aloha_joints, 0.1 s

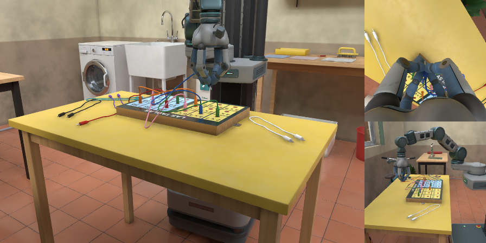R joints 15 -44 44 62 -1 71 126, 663 202 181, 4 2 -100, -11 -99 -3, 11, tips 0 -12 153, 9 0 152, 0 18 156, -17 0 156. Torso joints 573. Base. Camera 1515 555 349, -84 -44 -31, -46 89 -1
[0.266, -0.768, 0.775, 1.078, -0.010, 1.243, 2.199, 0.07, 0.000, -0.012, 0.153, 0.009, 0.000, 0.152, 0.000, 0.018, 0.156, -0.017, 0.000, 0.156, 0.573, 0.000, 0.000, 0.000]

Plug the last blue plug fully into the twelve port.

[0.416, -0.946, 0.653, 1.285, -0.022, 1.117, 1.913, 0.00, 0.000, -0.009, 0.152, 0.003, 0.000, 0.149, 0.000, 0.003, 0.148, -0.003, 0.000, 0.148, 0.573, 0.000, 0.000, -0.001]
